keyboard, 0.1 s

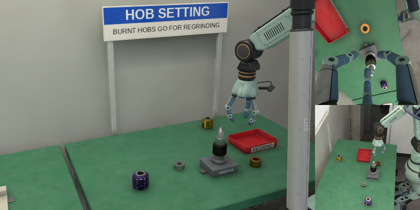R 310 499 1200, 0 100 0, -50 0 -86, 53, tips 0 -34 146, 30 17 146, -30 17 146. Camera 701, 0 35 94, 100 0 0

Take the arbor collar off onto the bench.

> a21 s4 q1 x12 thumb 0 6 -1 index -9 -5 -2 middle 9 -5 -2
